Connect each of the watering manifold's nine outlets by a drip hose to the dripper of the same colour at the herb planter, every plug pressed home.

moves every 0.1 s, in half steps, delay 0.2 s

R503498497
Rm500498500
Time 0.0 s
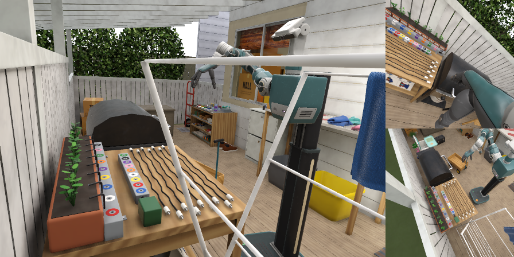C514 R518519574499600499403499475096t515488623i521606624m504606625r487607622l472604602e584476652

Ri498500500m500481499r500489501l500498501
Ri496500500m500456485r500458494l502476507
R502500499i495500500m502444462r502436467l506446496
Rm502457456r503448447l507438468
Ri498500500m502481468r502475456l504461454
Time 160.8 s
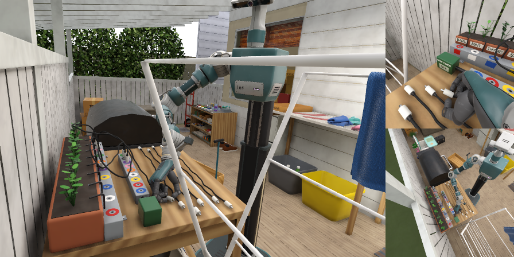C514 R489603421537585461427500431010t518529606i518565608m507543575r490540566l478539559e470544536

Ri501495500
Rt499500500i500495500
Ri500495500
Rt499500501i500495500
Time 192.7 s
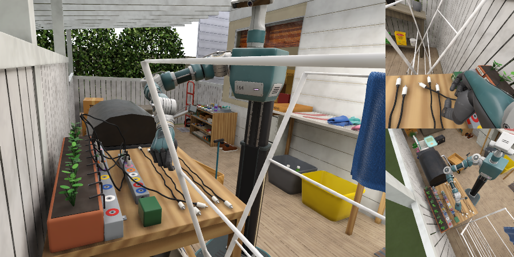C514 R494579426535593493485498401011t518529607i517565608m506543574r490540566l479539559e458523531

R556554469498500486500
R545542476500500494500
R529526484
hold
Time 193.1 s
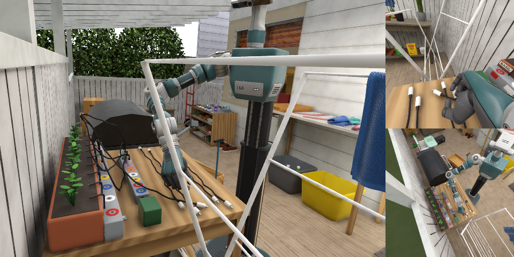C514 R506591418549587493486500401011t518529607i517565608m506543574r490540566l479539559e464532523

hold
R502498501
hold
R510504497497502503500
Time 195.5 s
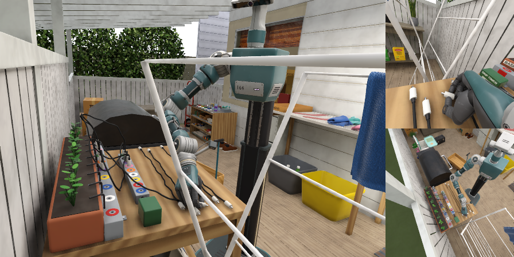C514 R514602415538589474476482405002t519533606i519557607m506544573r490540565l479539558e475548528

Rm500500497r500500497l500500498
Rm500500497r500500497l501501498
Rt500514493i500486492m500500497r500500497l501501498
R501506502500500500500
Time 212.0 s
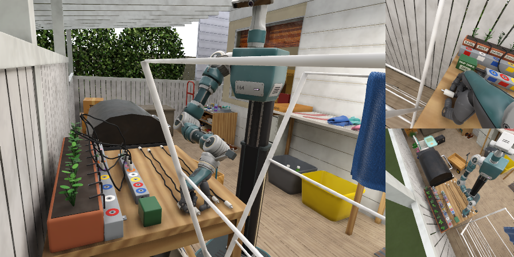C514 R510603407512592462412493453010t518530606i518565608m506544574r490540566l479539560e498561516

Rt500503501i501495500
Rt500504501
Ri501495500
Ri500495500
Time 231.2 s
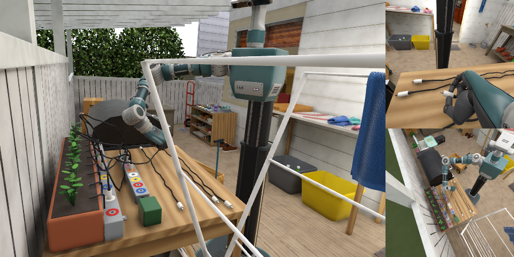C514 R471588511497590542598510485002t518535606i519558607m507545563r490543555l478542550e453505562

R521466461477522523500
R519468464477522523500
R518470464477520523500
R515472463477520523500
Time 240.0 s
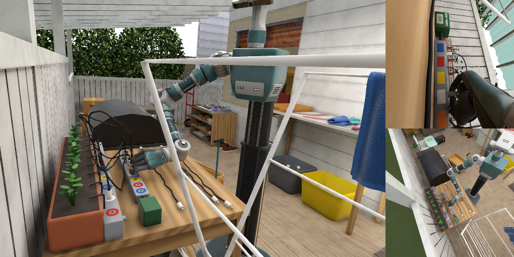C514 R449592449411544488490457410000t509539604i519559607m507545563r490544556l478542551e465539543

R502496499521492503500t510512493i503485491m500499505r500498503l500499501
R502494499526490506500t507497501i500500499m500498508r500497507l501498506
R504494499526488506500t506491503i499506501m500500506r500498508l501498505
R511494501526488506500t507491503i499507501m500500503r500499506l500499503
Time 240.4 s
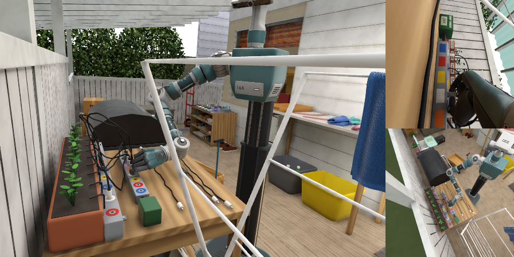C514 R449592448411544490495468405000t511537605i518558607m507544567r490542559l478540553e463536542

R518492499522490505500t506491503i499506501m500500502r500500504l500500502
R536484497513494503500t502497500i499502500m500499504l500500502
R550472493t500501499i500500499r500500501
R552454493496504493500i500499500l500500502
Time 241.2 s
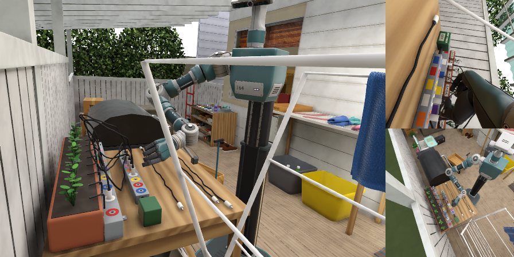C514 R462580447415552493495478403010t518529607i517565608m507543574r490541566l478539559e461532540

R521456492485518473500
R521462486484518471500
R522468482484518471500
R525474477485518473500
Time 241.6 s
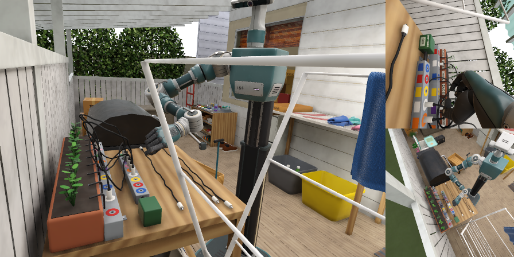C514 R466571446427568496477470407010t518529607i517565608m507543574r490541566l478539559e461532539

R524480475485516473500
R523488471482516472500e510510475
R523492469482518472500
R523494469485518473500
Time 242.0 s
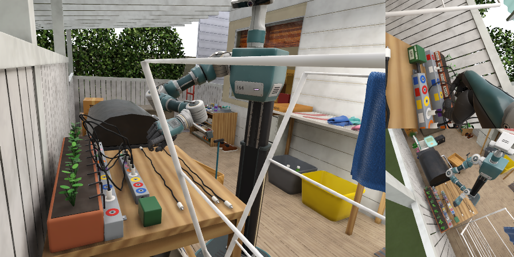C514 R471567440442581495459466415010t518529607i517565608m507543574r490541566l478539559e463534534

R523498469485516473500
R521502470484516471500
R523506471482518472500
R524512473482518472500
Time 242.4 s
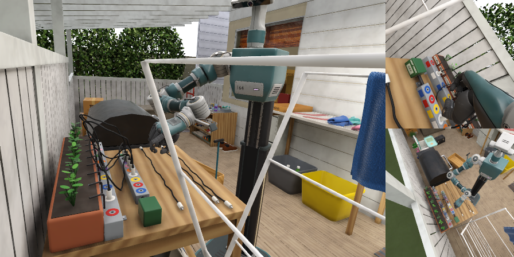C514 R476567433460591491442467425010t518529607i517565608m507543574r490541566l478539559e467538528

R524514473485516473500e521520484
R524518475485516473500e519518487
R527520476482518472500
R526526481482518472500
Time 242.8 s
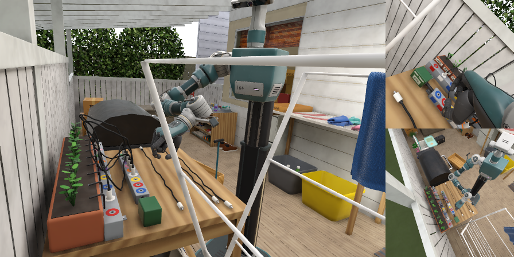C514 R481570427478596484427473437010t518529607i517565608m507543574r490541566l478539559e472543525

R526530483485516473500
R525534485485516473500
R525536485484516471500
R526540487484518471500
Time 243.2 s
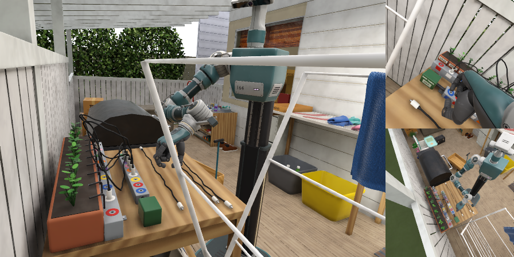C514 R487577423496596474416483449010t518529607i517565608m507543574r490541566l478539559e478549524

R528542489483518474500e527526509
R528546489485516475500
R528546489486512479500
R528544489493508487500
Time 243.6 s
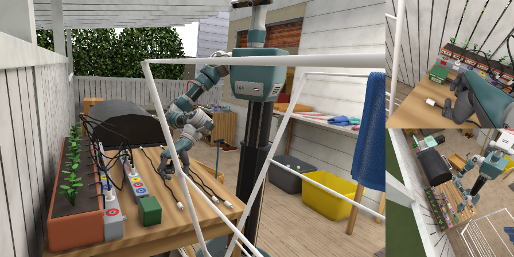C514 R493586420511592463408496462010t518529607i517565608m507543574r490541566l478539559e484555526

R525538491
R517522493
R508508498
hold
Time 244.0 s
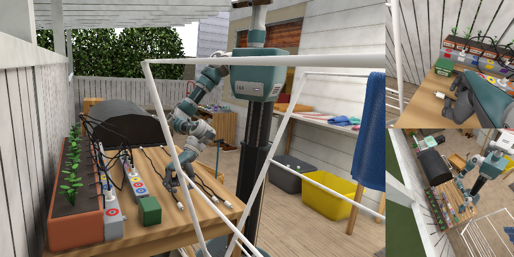C514 R497593417515590459406500465010t518529607i517565608m507543574r490541566l478539559e489559526

hold
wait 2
R502508491500498500500
R501520481
R504532476498496501500
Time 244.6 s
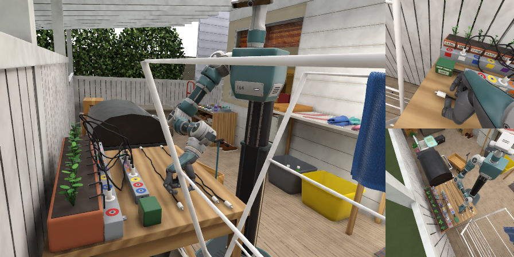C514 R497594417515590459406500465010t518529607i517565608m507543574r490541566l478539559e489559526

R504538476
R503536487500498500500
R503526495499498498500e501500496
R504514499
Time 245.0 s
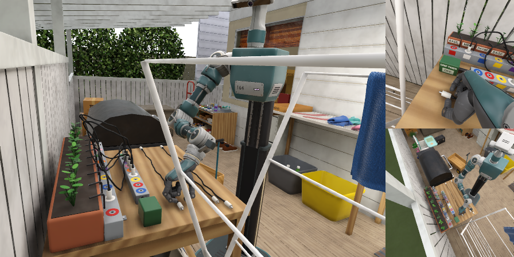C514 R497601413516590459407499463010t518529607i517565608m507543574r490541566l478539559e492560523

hold
Rt499500500m499501501
hold
Rt499502500i500498501
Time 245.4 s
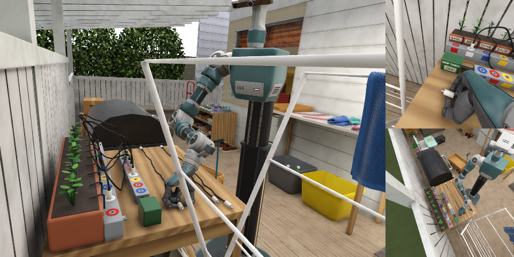C514 R498603412517590459408500462010t518529607i518564607m507543574r490541566l478539559e491560523

Rt499505500i500496501
hold
Rt500504500i501495500
Ri501495500
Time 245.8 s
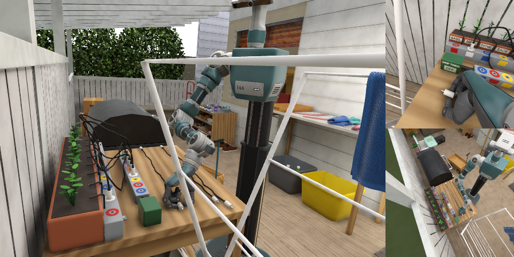C514 R497603412517590459408500462007t518532606i518563608m506544574r490541566l478539559e491560523

Ri501495500
Rt500499499i500498499m501500500
Rt501505496i501494496m501500497r500500498l501500498
Rt501511494i502490494r500500497
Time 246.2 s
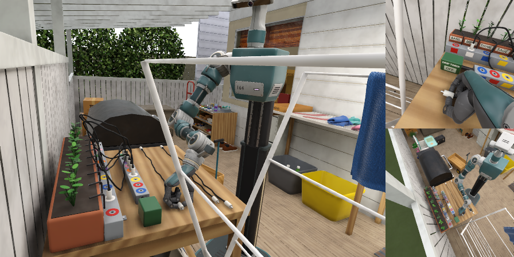C514 R497603412517590459408500462003t518534606i519559608m506544574r490541566l478539559e491560523

Rt501512494i502489494m500500497l501500497
Rt501512495i502488495m500500497r500500497
Rm500500497r500500497l501500498
Rm500500497l500500498
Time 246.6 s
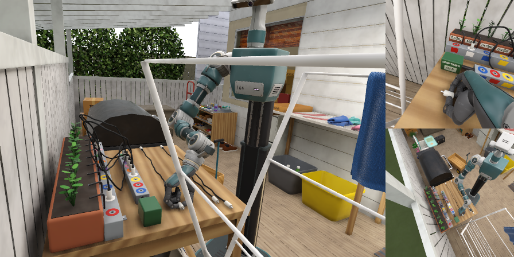C514 R498603412517590459408500462001t518535605i520558606m507544571r490540563l479539557e491560523

Rm500500497r500500497l500500498
hold
R503502503t502512494i497488493m500500497r500501497l500501498
R502484501501500502500
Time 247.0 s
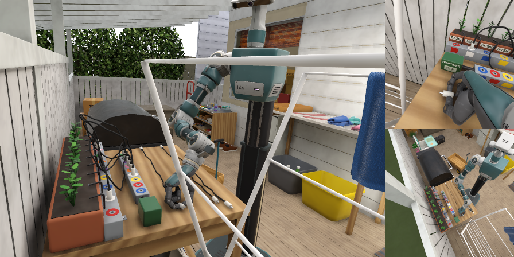C514 R498603412517590459408500462001t518535605i524557607m507544567r490540560l479539554e491560523

R502458501501498504500m500500497r500501498l500501498
R501434502505492511500t503510495i501491495m500501498r499501498
R499428504512486522500t502506497i501495498m500501498l500501499e470470479
R494432508517482526500t501505497i500496498l500501499
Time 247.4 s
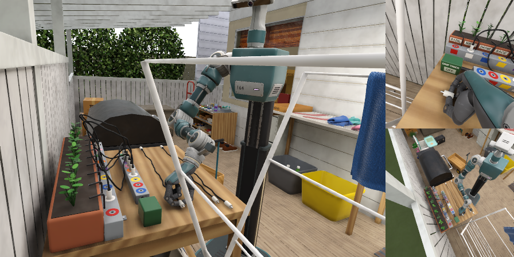C514 R498597412516590460408499461001t518535606i519557607m507544564r490541557l479541552e489558522

R485440512518480528500r500501499
R482450519518480528500t500505498
R479456522516480529500
R477460523516480529500
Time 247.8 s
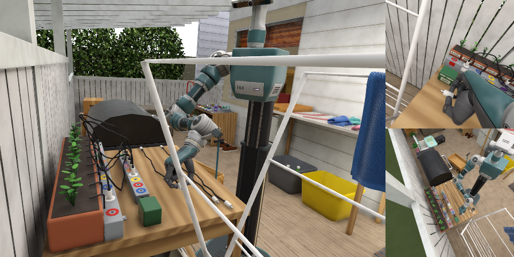C514 R494584415502596472415487448002t519534606i518558608m507545563r490542556l478542551e482551519

R477462523518480528500
R477466523518480528500e464464503
R477470523517480526500
R476472525517480526500
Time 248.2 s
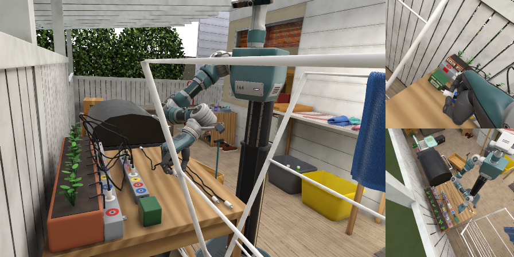C514 R489576420485597483428477435002t519534606i518558608m507545563r490542556l478542551e475545519

R476472525516480529500
R475474523516480529500
R475476521518480528500
R472476520518480528500
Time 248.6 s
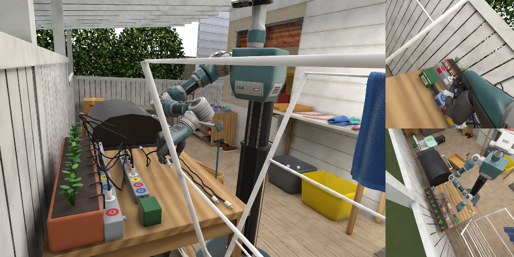C514 R482570426467594491443472422002t519534606i518558608m507545563r490542556l478542551e469538522

R470478520515480527500
R466480519515480527500e472464520
R465484517518480528500e474464519
R462486514518480528500e476466519
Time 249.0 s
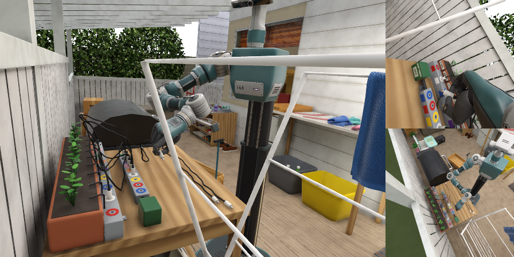C514 R475565430449586496461473412002t519534606i518558608m507545563r490542556l478542551e463532525

R462490512516480529500
R459494509516480529500
R456498505516480529500
R453502502515480527500
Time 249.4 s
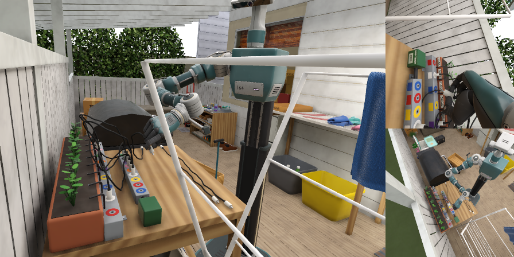C514 R465562433433574497480478405002t519534606i518558608m507545563r490542556l478542551e459526530

R452508500515480527500
R450512497516480529500
R445514496518480528500
R443518496515482525500e491480515
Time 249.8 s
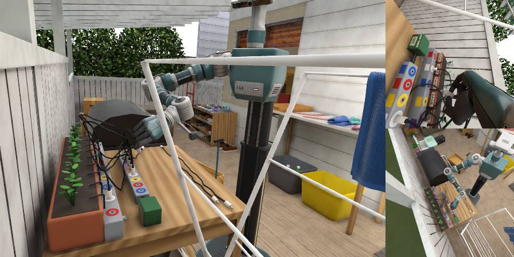C514 R454563433420559494498487401002t519534606i518558608m507545563r490542556l478542551e457522534

R442524499512484522500e493484514
R448528499508490514500
R458528499
R475518500i501493497r500501500
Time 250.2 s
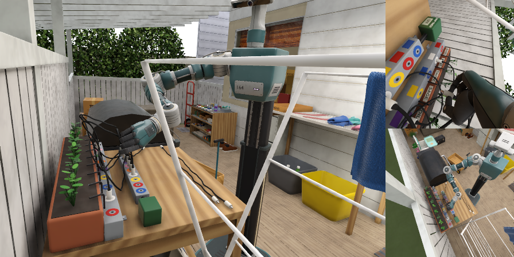C514 R441567432411545490511499401002t519534606i518558608m507545563r490542556l478542551e455519536

R492508500
hold
Rt499507497
R502498501
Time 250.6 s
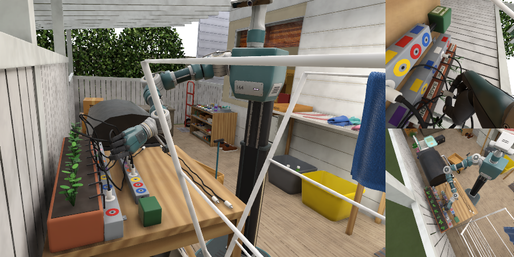C514 R436570432411544489512499401002t519534606i518558608m507545563r490543556l478542551e456520536

hold
hold
hold
R504512499501498502500
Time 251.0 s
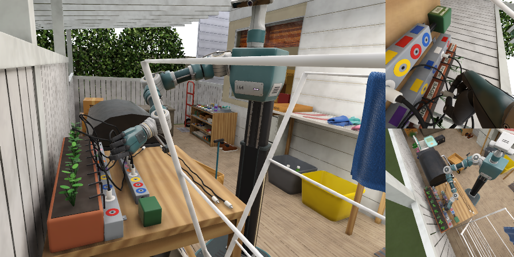C514 R436570432411544489512499401002t517534606i518558608m507545563r490543556l478542551e456520537

R504526499
R502540499499500502500
R499546498499500504500
R489540499499500504500
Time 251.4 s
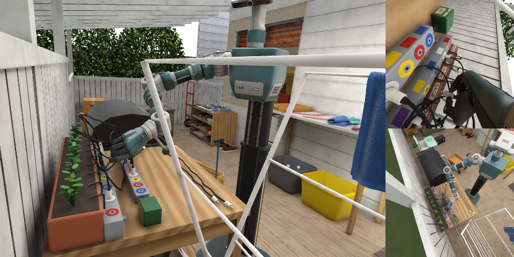C514 R436574432411543489512500401002t517534606i518558608m507545563r490543556l478542551e457522536

R479526497
R474512496499500502500
R479506497e498496494
R489500499
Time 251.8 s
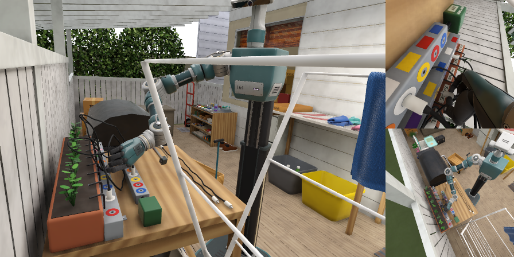C514 R432581431410541489512499401002t517534606i518558608m507545563r490543556l478542551e458526535

hold
R502498501
hold
hold
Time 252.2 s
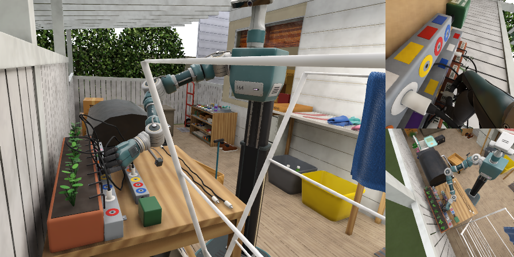C514 R430582431409541488512499401002t517534606i518558608m507545563r490543556l478542551e458525534

hold
R502498499492500500500
R504498501486500502500
R504498501478500502500
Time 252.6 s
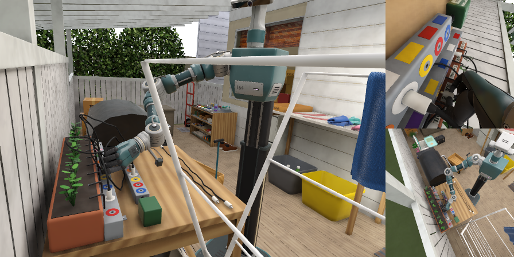C514 R430582431409541488512498401002t517534606i518558608m507545563r490543556l478542551e458525535

R504498501473500501500
R502500499477500500500
R502500499486500502500
R504500499492500502500
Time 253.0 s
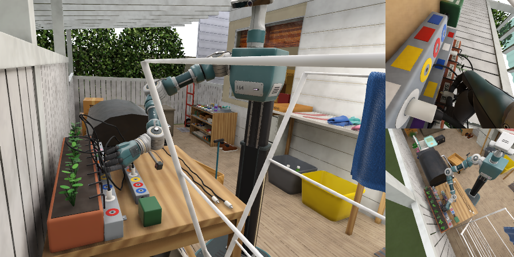C514 R430582431409538482512482402002t517534606i518558608m507545563r490543556l478542551e460530538

hold
hold
R502498501
R502498501502500499500
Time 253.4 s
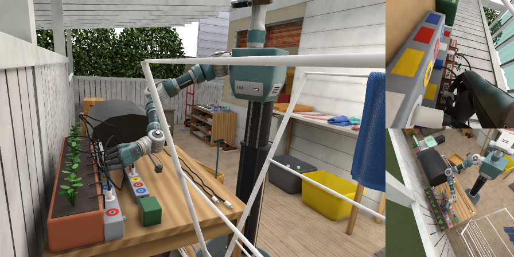C514 R430582430409536480512477403002t517534606i518558608m507545563r490543556l478542551e461531538

R501498502515500500500
R501498502527500501500
R502498499521498501500
hold
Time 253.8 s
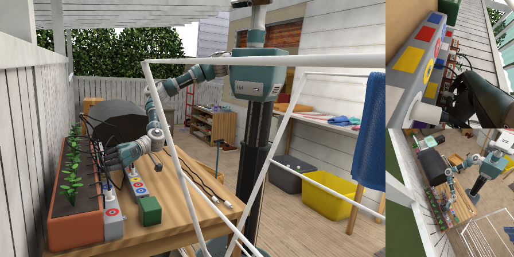C514 R429582431409538484512487402002t517534606i518558608m507545563r490543556l478542551e460529537

R502498501502500499500
hold
hold
R503502497
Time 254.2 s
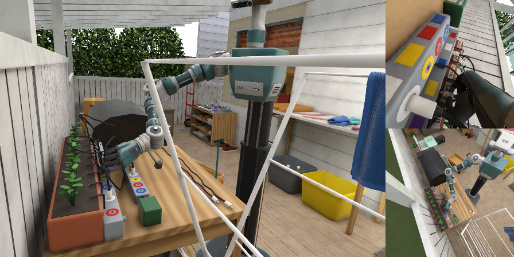C514 R430582431409539485513491401002t517534606i518558608m507545563r490543556l478542551e459528536

R503504497t502508496i502492496
R503506497499500502500
R502508499t502509496
R502508501i501491496
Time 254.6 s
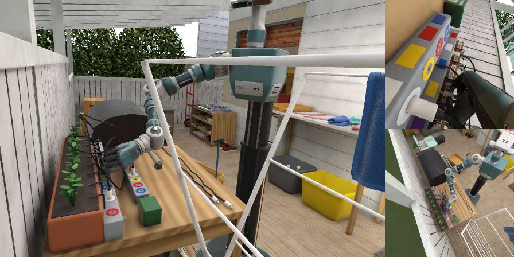C514 R430583430409538485512491401002t517534606i519557608m507545563r490543556l478542551e460528536

R501508502i501491495
R503510503t502511495i501489494
R503510505t502513494i502487493
R503512505t503515492i503486492
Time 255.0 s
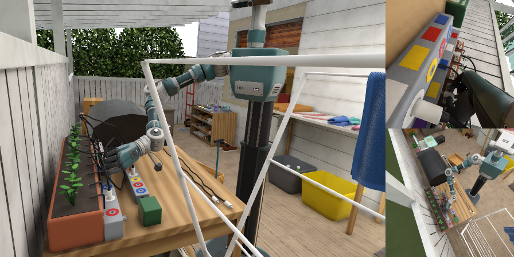C514 R430583430409538485513490401002t516534606i519557608m507545563r490543556l478542551e460529536

R501512504t503517491i503484491
Rt504518490i504483490
Ri504483489
hold
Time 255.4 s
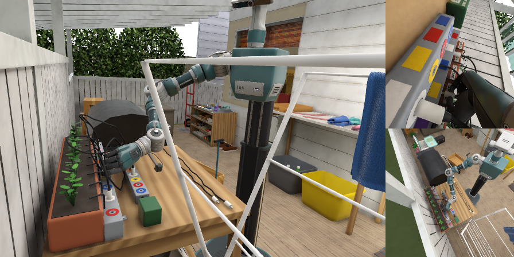C514 R430584430409538484513490401001t515535606i519557608m507545563r490543556l478542551e460530536

hold
R502516506491500498500t506525483i506477482
R500522508482500496500t507528480i507474479e508518506
R501526510479500497500t507528479
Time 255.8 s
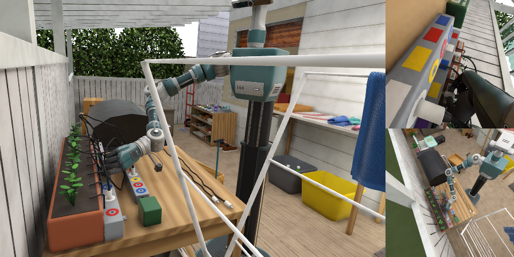C514 R430584430409538483513487402001t515535606i518557607m507545563r490543556l478542551e461530536

R503524510481500497500
R506526509485500498500
R505526505489500499500
R504528501491500498500
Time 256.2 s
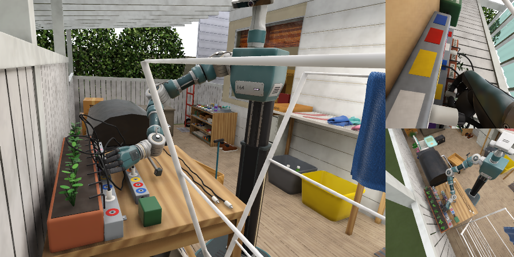C514 R429585431410537478512472405000t513537605i518558607m507545563r490543556l478542551e462533538

R502528499491500498500
R501530502491498498500
R499532504491498498500
R502532508491498498500t511526481i507472478
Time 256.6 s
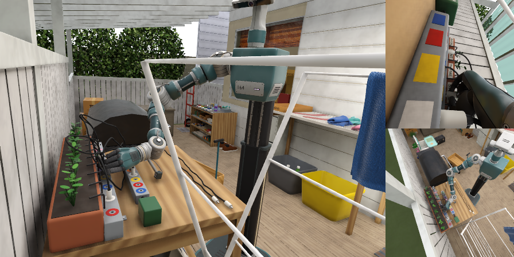C514 R429586431410536475511465407000t510538604i518559607m507545563r490543556l478542551e463536538

R504532507493500498500
R504532507498500499500
hold
R503530505502498501500
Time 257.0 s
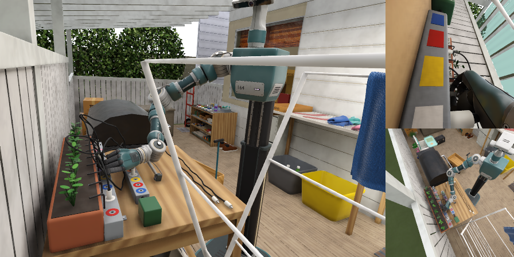C514 R429587431410535473511459410000t508540603i518559607m507545563r490543556l478542551e464537538

hold
hold
R503530512501500502500
R504530515498500501500
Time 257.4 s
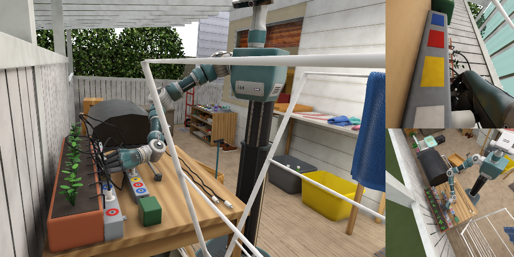C514 R429587431410535473511459410000t508540603i518559607m507545563r490543556l478542551e464537538

R505530513
R508532508500498500500
R507532504499498502500
R504532501499498502500
